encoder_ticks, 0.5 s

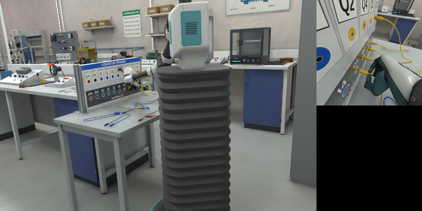R joints 8 44 56 -3 -65 135, 334 -742 860, 38 -32 -87, -64 -77 0, 1, tips 17 36 107, 19 58 108, 6 44 74, -10 40 66, -21 39 60. Torso joints 432. Base. Camera 235 1343 1256, -6 -97 -25, -100 8 -6
2134,2545,2682,2011,1304,3582,1,17,36,107,19,58,108,6,44,74,-10,40,66,-21,39,60,432,0,0,2048

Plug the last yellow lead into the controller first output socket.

2135,2544,2683,2010,1301,3581,0,18,43,102,21,47,103,6,44,72,-10,40,64,-21,39,58,432,0,0,2048
